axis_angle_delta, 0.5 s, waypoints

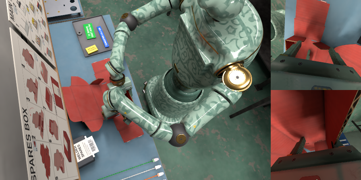R 496 97 19, -8 51 -86, -99 -10 3, 75. L 555 167 72, -5 0 -100, 99 11 -5, 95. Base. Camera 649 414 993, -22 -34 -92, -94 31 11

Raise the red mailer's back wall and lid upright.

right position: -0.1 0.2 -1.7; rotation: -0.40 0.91 0.10 3.0; gripper: 7.6
left position: -3.3 -0.4 -0.5; rotation: -0.03 0.96 -0.27 0.9; gripper: 8.2
base: 0.0 0.0 0.0
